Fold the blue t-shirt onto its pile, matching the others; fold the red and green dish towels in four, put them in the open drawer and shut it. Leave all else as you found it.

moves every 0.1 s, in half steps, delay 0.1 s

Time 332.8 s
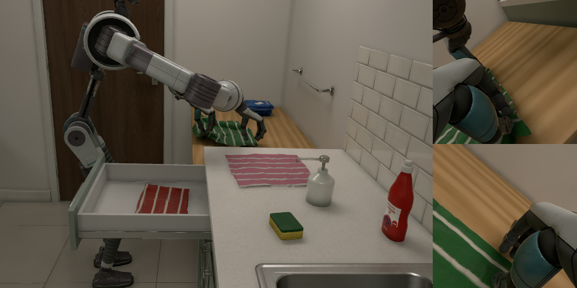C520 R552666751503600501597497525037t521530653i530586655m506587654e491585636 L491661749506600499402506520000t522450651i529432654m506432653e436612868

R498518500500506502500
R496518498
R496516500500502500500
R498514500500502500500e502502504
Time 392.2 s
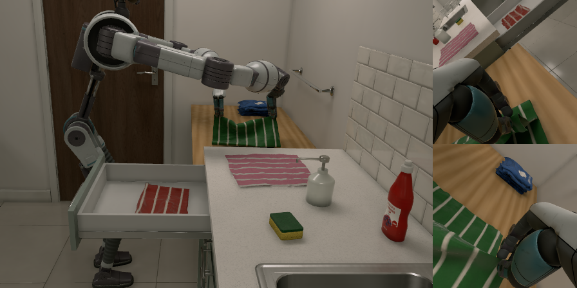C520 R579641770513599501499500600000t522551650i530570653m506571653e504571657 L508644769506600500499500600000t521449651i529432653m506430653e441578882

R504520542500500502500 L504520544
R504528540 L502528540
R504532538500500504500 L502532538
R501532536 L502532538500500502500
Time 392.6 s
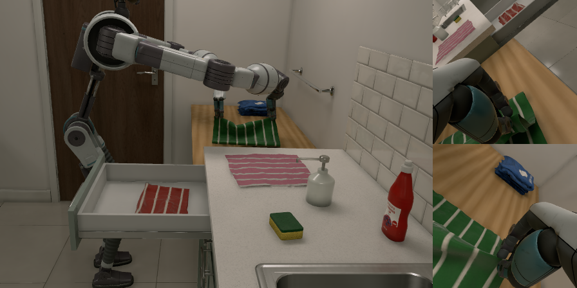C520 R579646779511599501499499600000t522551650i530570653m506571653e506574666 L508649778505600500499500600000t521449651i529432653m506430653e435580886

R501532536500500502500 L502534538
R504532538500500502500 L502532538e484506509
R502532538500500502500 L502532538e484504511
R502532538498500502500 L504532538
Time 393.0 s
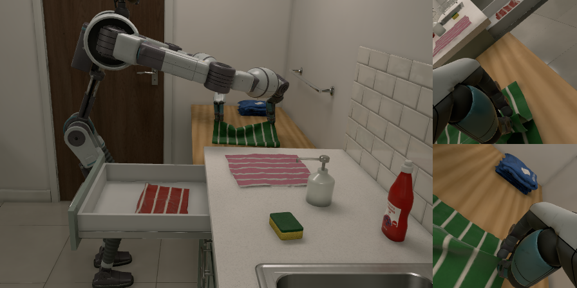C520 R580653787508600501499499600000t522551650i530570653m506571653e507579676 L508655786504600500499500600000t521449651i529432653m506430653e431583888

R503538534498500504500e500514552 L501538536500500502500
R505538534500500504500e498516554 L503538532500500504500
R503542532500500504500e496520552 L503542532
R501544528500500504500 L501542528
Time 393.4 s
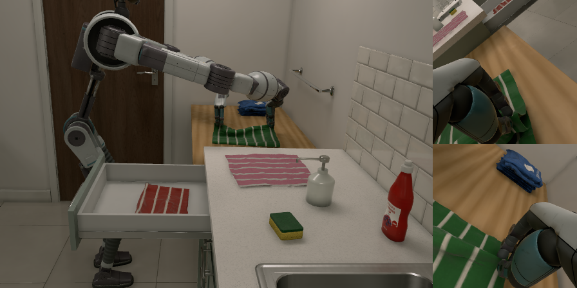C520 R580661794505600500499500600000t522551650i530570653m506571653e507582687 L509663793502600500499500600000t521449651i529432653m506430653e428585890

R501526518 L501526518
hold
hold
hold
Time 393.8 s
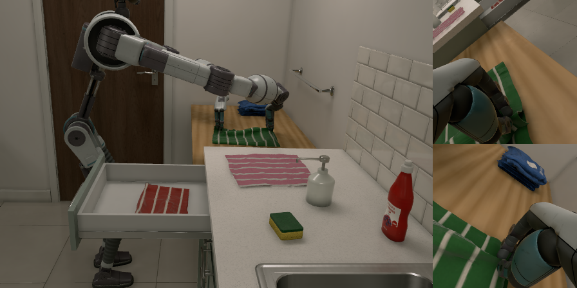C520 R580666798504600500499500600000t522551650i530570653m506571653e506585694 L509668797502600500499500600000t521449651i529432653m506430653e427587890

hold
hold
R502502502
R502500504
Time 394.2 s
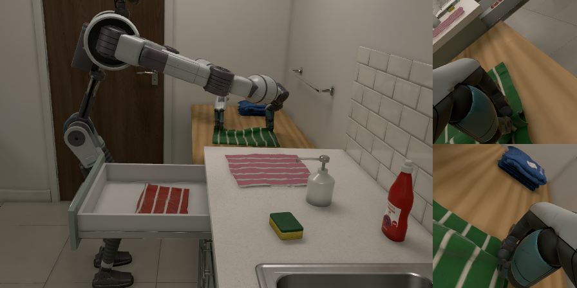C520 R580666797504600500499500600000t522551650i530570653m506571653e506586693 L509668796502600500499500600000t521449651i529432653m506430653e427587890

hold
hold
hold
hold
R502506500500500502500 L502506502500500502500
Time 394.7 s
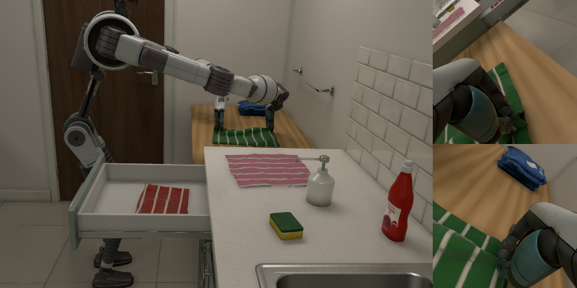C520 R581666798504600500499500600000t522551650i530570653m506571653e506586694 L509668796502600500499500600000t521449651i529432653m506430653e427587890

R502514500 L502514502
R502518502500500504500 L502518502
R502516502 L502516502498500502500
R502514504500500504500 L502514502
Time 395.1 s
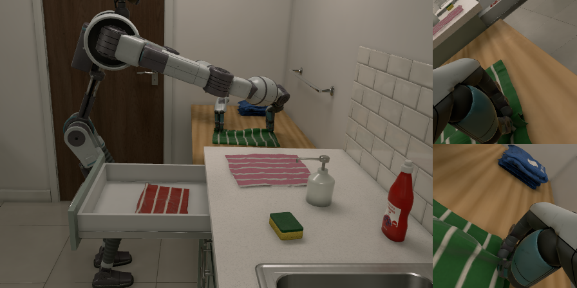C520 R581668798502600500499500600000t522551650i530570653m506571653e506587696 L509671797501600500499500600000t521449651i529432653m506430653e427589889

R500516502 L502514502
R500510504t500499500i500499500m500501500 L502510504t501500500i500501500m500499501
R500502506t500494502i500503501m500503501 L500504506t501505502i500497501m500497502
R500498508t500487503i500509502m500508502 L498500506t500512502i501491501m500492501
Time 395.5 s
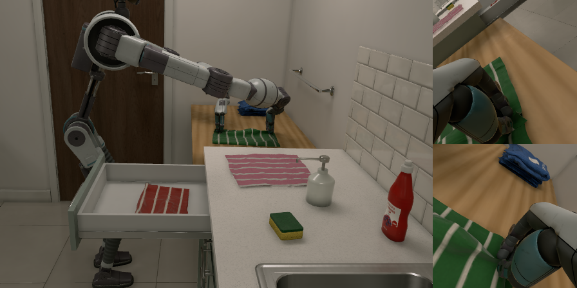C520 R581671799500600500499500600000t522550651i530570653m506571653e505589700 L510673797500600499499501600000t521450651i529431653m506429653e427590888

R500500508t500491502i500506501m500504501 L498500508t500509502i501494501m500497501
R500500508t500491501i500507501m500506501 L500500506t500508501i500493500m500495500
R500500506t500498500i500501500m500501500 L500500506i500498500m500499500
R500500504t500495500i500504500m500504500 L500500506t500505500i500495500m500495500
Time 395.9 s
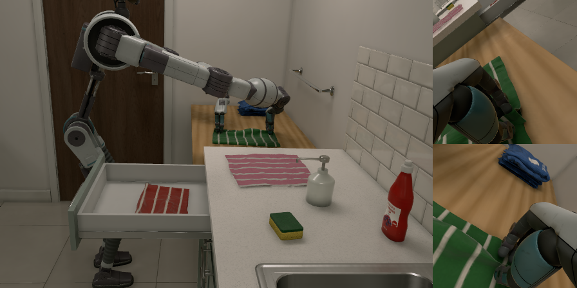C520 R581671800500600500499500600019t522538653i530578654m506578654e505589702 L509673799501600499499501600017t521460653i530423654m506423654e426590889

R500500504t500498500i500501500m500501500 L500500506t500502500i500498500m500498500
R500500506t500495500i500505500m500504500 L500500506t500505500i500496500m500496500
R500500508t500498500i500502500m500502500 L498500506t500502500i500498500m500498500
R498500508t500495500i500505500m500505500 L498500508t500505500i500495500m500495500
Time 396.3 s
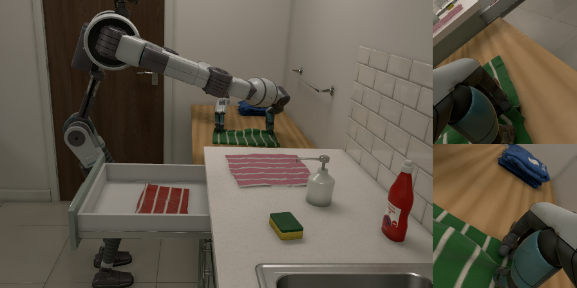C520 R581671801500600500499500600026t522535653i530581654m506581654e505589703 L509673800501600499499501600025t521464653i530420654m506419654e426590889

R498500506t500493500i500507500m500507500 L500500506t500507500i500493500m500493500
Rt500492500i500508500m500508500 L500500504t500509500i500492500m500492500
R500498502
R500492500 L500492500
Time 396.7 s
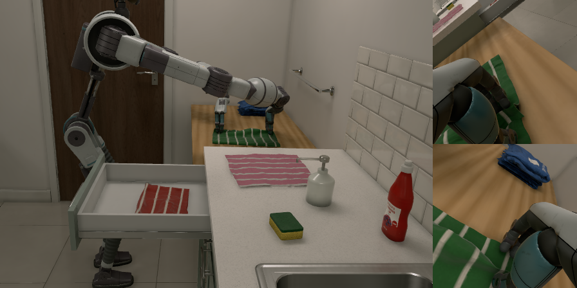C520 R581671802500600500499500600041t521527653i530589654m506589654e504589704 L509673801500600499499501600041t521472653i530412654m506411654e425590890

R500484502 L500484500e502486504
R500472500 L500472500
R500462500 L500462500
R500448498e511470480 L500448500
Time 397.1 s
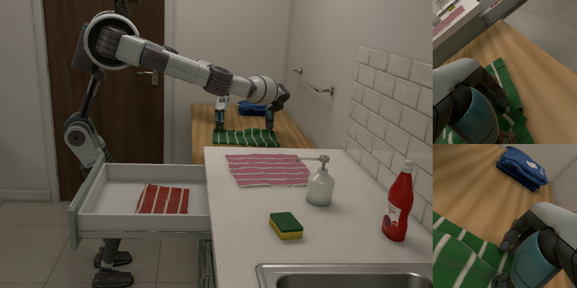C520 R581666803500600500499500600044t521526653i530590654m506591654e505587703 L509669801501600499499501600044t521474653i530410654m506410654e425588891

R500440500e511464480 L500440500
R502458500e508476488 L500458500
R500488500502500502500e502494496 L500486500
R500504500
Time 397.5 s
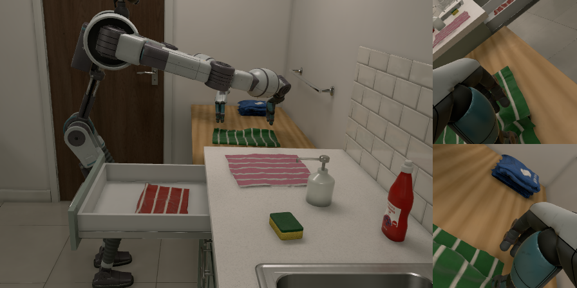C520 R581657802500600500499500600044t521526653i530591654m506591654e507581699 L509659801501600499499501600044t521474653i530410654m506410654e425583892

hold
hold
hold
R498498498 L498498500
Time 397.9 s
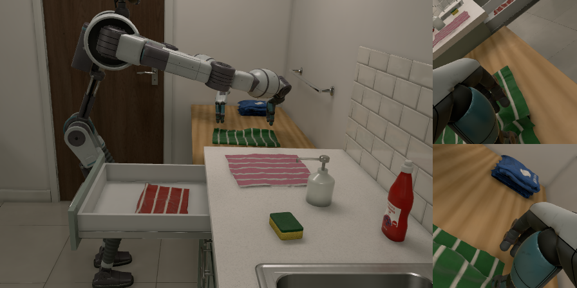C520 R581657803500600501499499600044t521526653i530591654m506591654e507581699 L509660801500600499499501600044t521474653i530410654m506410654e425583892

R498498498 L498498500
L498500500
R500502500
hold
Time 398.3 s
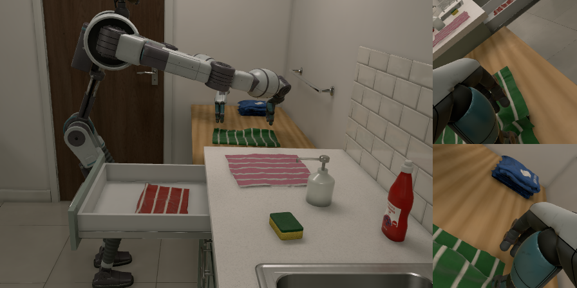C520 R581657802500600501499499600044t521526653i530591654m506591654e507581698 L509659801500600499499501600044t521474653i530410654m506410654e425583893

hold
R498512492 L504512492
R495524482 L507526486
R495532476 L507534482
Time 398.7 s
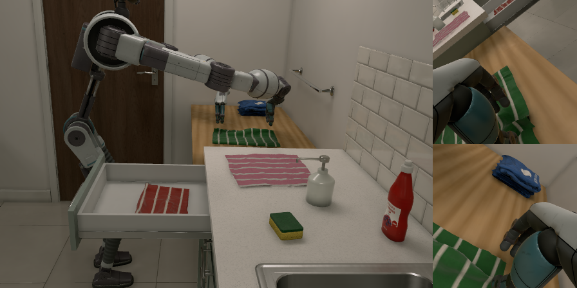C520 R580659801500600501499499600044t521526653i530591654m506591654e507582698 L509661800500600499499501600044t521474653i530410654m506410654e425584892

R497530478 L509530482
R496530488 L506528488500500500500e510508490
R496530496 L500528496
R498528502 L500528502
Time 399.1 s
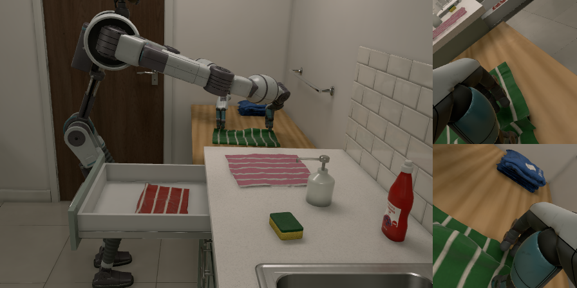C520 R580665798500600501499499600044t521526653i530591654m506591654e506586694 L511668797500600499499501600044t521474653i530410654m506410654e428587889

R500528500 L498528502
R500520500 L500518500
hold
hold
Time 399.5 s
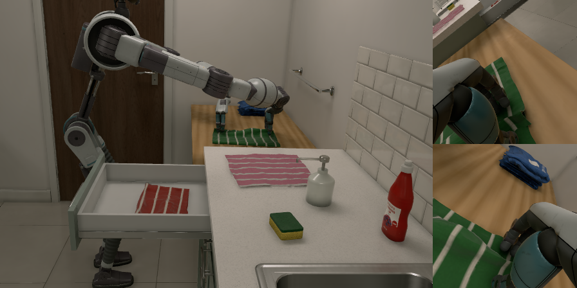C520 R580670798500600501499499600044t521526653i530591654m506591654e505589696 L511672797500600499499501600044t521474653i530410654m506410654e428590888

Rt500502500i500499500m500498500 Lt500498500m500501500
Rt500501500i499500500m500499500 Lt500499500i500499500m499500500
Rt500504500i500498500m500499500 Lt501495500i500502500m500501500
Rt500500501i500499500m500499500 Lt500499500i500500501
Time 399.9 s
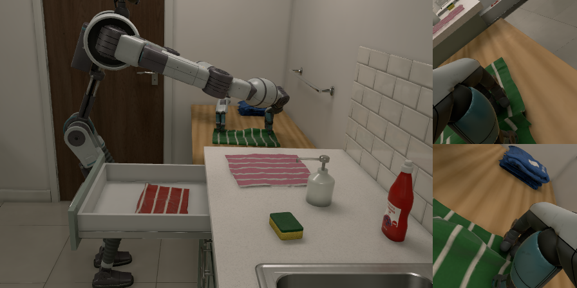C520 R580670798500600501499499600042t521527653i530590654m506589654e505589696 L511672797500600499499501600043t521473653i530410654m505410654e428589888

Rt500500501i501500500 Li500499500
Rt500504500i500497500m500497500 Lt500497500i500502500m500502500
Rt500502500i500499500m500499500 Lt500500501i500502500m500501500
Rt500503499i500496500m500497500 Lt500497500i500504500m500504500
Rt500503499i500499500m500499500 Lt500499500i500501500m500501500
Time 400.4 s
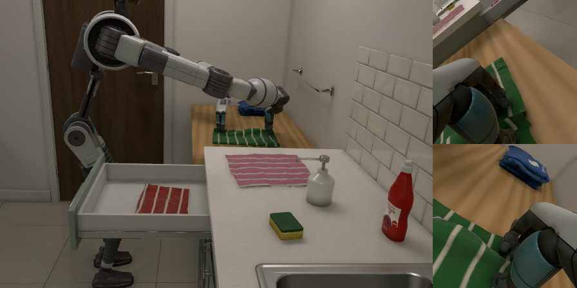C520 R580670798500600501499499600037t522530653i530588654m506587654e505589696 L511672797500600499499501600038t522470653i530412655m506412654e428589888

Rt500507498i500497499m500498499 Lt500494499i500503500m500502500
Rt499500500i500499500m500499500 Lt500499500m500501500
Rt500501500i500499500m500499500 Lt500497500i500503500
Rt500497501i500502501 Lt500501500i500501500
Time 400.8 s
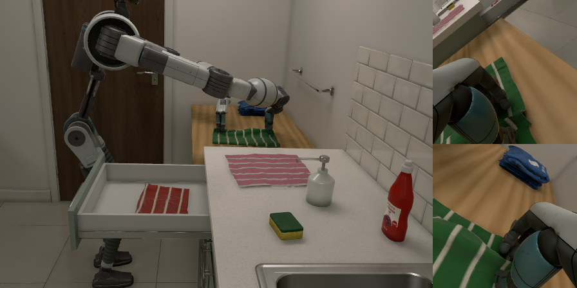C520 R580670798500600501499499600030t522534652i530585654m506585654e505589696 L511672797500600499499501600032t522467653i530415655m506414654e428589888

Rt500501500i500498500m500497500 Lt500499500i500503500m500503500
Rt500500501i499500500m500499500 Lt500498500m500501500
Rt500505499i500496499m500499499 Lt500500501i500501500
Rt500501500i500498500m500499500 Lt500501500i500501500
Rt500501500i500499500 Lt500496499i500504499m500502500
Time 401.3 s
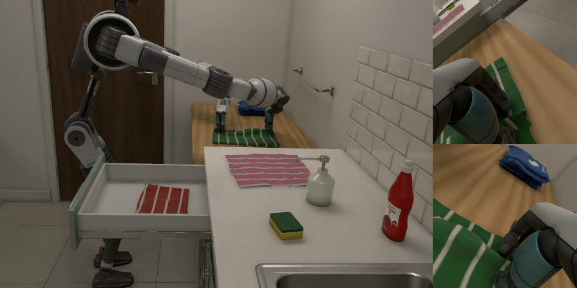C520 R580670798500600501499499600030t521534653i530584654m506583654e505589696 L511672797500600499499501600029t522466653i530418655m506416654e428589888

Rt500504499i500498500m500498500 Lt500499500i500501500
Rt500499500i500499500m500499500 Li500499500
Rt500501500 Li500500501
Rt500498501i500501501 Li500499500
Rt500501501i500497501m500497501 Lt500496499i500503499m500501500
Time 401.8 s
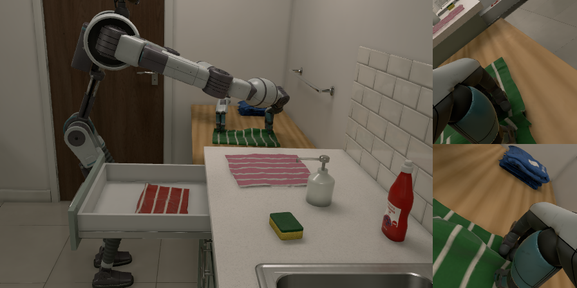C520 R580670798500600501499499600026t521536653i530582654m506582654e505589696 L511672797500600499499501600027t522466653i530419655m506418654e428589888

Rt500502500i500498500m500499500 Lt500498500i500502500
Rt500501500 Li500500501m500499500
Ri500499500m500499500 Lt500496499i500502500m500501500
Rt500501500i500498500 Lt500499500i500502500
Rt500501500i500499500m500501500 Lt500498500i500503500m500504500
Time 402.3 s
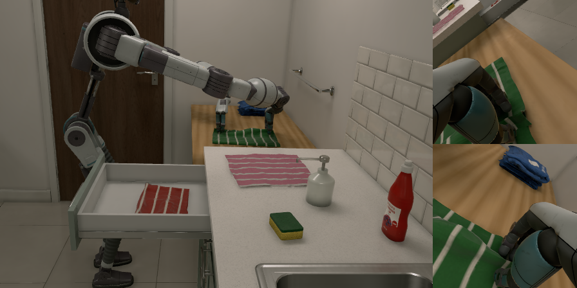C520 R580670798500600501499499600023t521537653i530580655m506580654e505589696 L511672797500600499499501600024t522463653i530420655m506418654e428589888

Rt500505499i500497499m500499499 Li500502500m500504500
Rt500501500i500498500m500498500 Lt500498499i500502499m500501500
Ri500499500m500500501 Lt499500500i500501500m500501500
Rt500503499i500497499m500499500 Lt500499500i500501500
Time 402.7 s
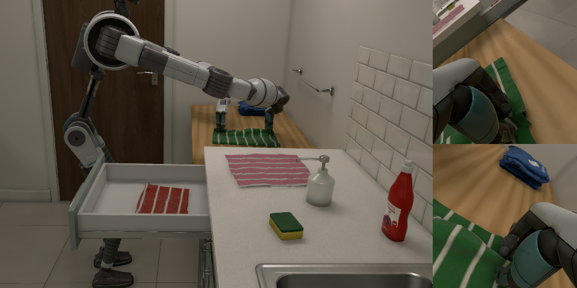C520 R580670798500600501499499600018t522539653i530577654m506579654e505589696 L511672797500600499499501600017t522460653i530424654m506422654e428589888

Rt500499500i500499500m500499500 Lt500496499i500503499m500502499
Rt500501500 Lt501491498i500506498m500503499
Rt500504499i500498499m500498499 Lt500501500i500499500m500499500
Rt501509498i500494498m500497499 Lt500499500i500500501m500500501
Rt500498500i500500501m500499500 Lt499505501i500497501
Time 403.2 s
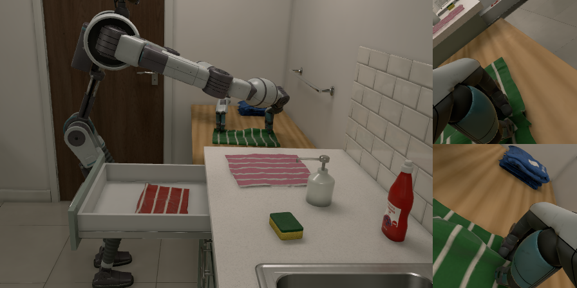C520 R580670798500600501499499600016t522541652i530575654m506578654e505589696 L511672797500600499499501600009t522455652i530428653m506424653e428589888

Rt499498502i500500502m500497501 Lt500503501i500498500
Rt500498501i500502501m500500501 Lt500499500i500501500
Rt501507498i500496498m500498499 Lt500501501i500500501m500501500
Rt500501500i500499500m500499500 Lt500499500i500499500
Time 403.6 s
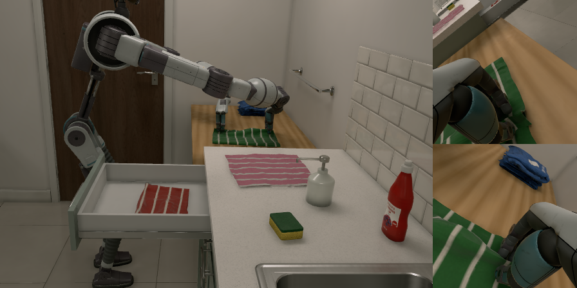C520 R580670798500600501499499600013t521542653i530574655m506575655e505589696 L511672797500600499499501600015t521459653i530425654m506423654e428589888

Ri500501501 Lt500495499i500502499m500503499
Lt500501500i500501500m499500500
Lt500497499i500504499m500501499
Rt500501500i500497500m500498500 Lt500502501i500499501m500500501
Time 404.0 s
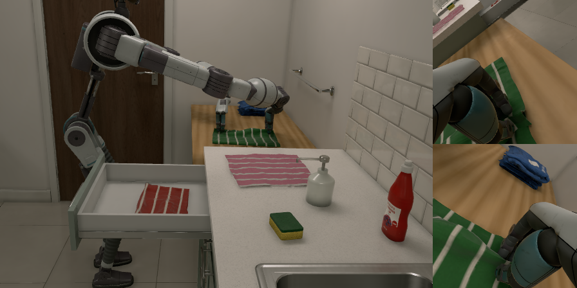C520 R580670798500600501499499600011t522543653i530574655m506574655e505589696 L511672797500600499499501600010t522456652i530426654m506425654e428589888

Rt500501500i500498500m500499500 Lt500498501i500502501m500504501
Rt500505499i500495499m500498499 Lt500499500i500501500m500500501
Rt500502500i500499500m500498500 Lt500499500i500502500m500501500
Rt500503499i500496499m500498499 Lt500499499i500502499m500502499
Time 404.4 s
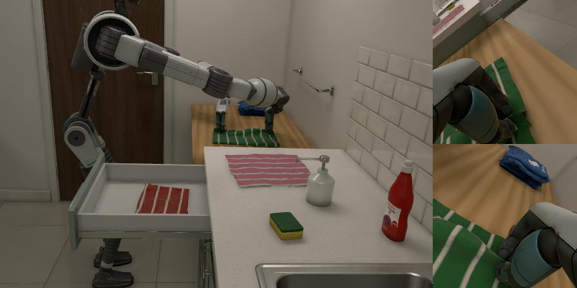C520 R580670798500600501499499600008t522544653i530571655m506573654e505589696 L511672797500600499499501600009t522456653i530428655m506427655e428589888

Rt500506498i500495498m500497499 Lt500495499i500504499m500504499
Rt501510497i500492497m500496498 Lt500500501i500501500m500502500
Rm500497499 Lt500498501i500503501m500504500
Lt500498501i500503501m500505500
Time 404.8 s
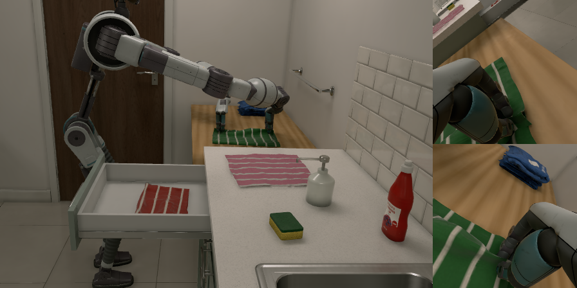C520 R580670798500600501499499600000t522548652i530567654m506570653e505589696 L511672797500600499499501600003t522454652i530431654m506429654e428589888

Lt500495500i500505500m500505500
Lt500495500i500507499m500505500
Lt500494500i500507499m500505500
Lt500496499i500506499m500503500
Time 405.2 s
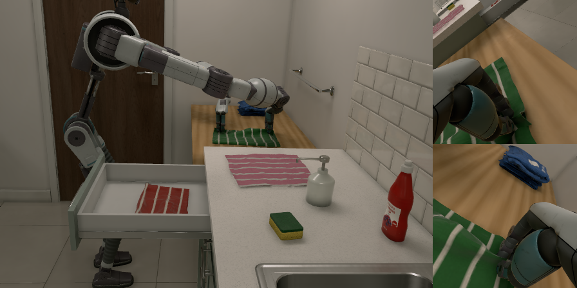C520 R580670798500600501499499600000t522549652i530568654m506569653e505589696 L511672797500600499499501600000t522453654i530433656m506434655e428589888

Lt500490497i500507498m500503499
Lt501485495i499510496m501505497
Lt501481494i499512496
hold
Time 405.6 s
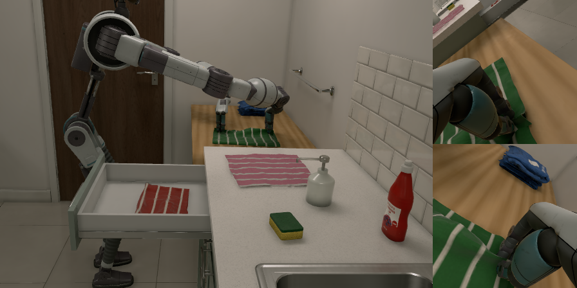C520 R580670798500600501499499600000t522549652i530568654m506569653e505589696 L511672797500600499499501600000t521454655i530435656m506436655e428589888

Lm500505498
hold
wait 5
R502500500
hold
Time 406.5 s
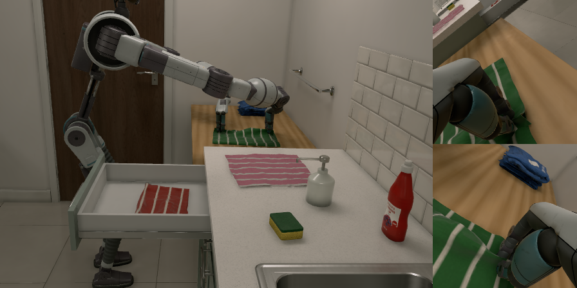C520 R580670798500600501499499600000t522549652i530568654m506569653e505589696 L511672797500600499499501600000t521453655i530435656m506437655e428589888

hold
hold
R500494500 L500494500
R500488500 L500488500
R502484498 L500486500
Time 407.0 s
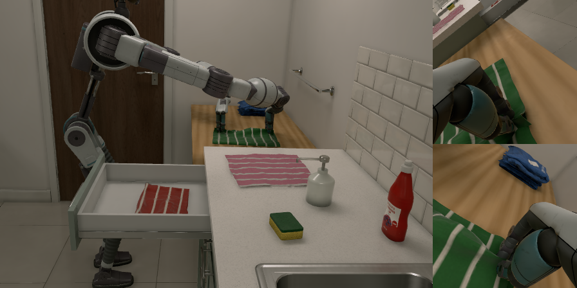C520 R580669798500600501499499600000t522549652i530568654m506569653e505589697 L511671797500600499499501600000t521453655i530435656m506437655e428589888

R502486498 L498486498502500500500
R502484498510500500500 L498484496510500502500
R500482496520500501500 L500482492520500501500
R502484490526500501500e492520458 L500480490526500501500e534462491
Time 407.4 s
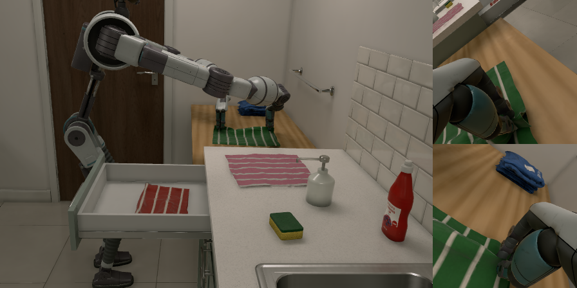C520 R580665798500600506499494600000t522549652i530568654m506569653e505588694 L510668798500600504499496600000t521453655i530435656m506437655e428587889

R504484490526500501500 L500480490526500501500e536460489
R502484492526500501500 L498480490526500501500
R500486496526500501500 L496484492526500501500
R502484496526500501500 L498482494526500501500
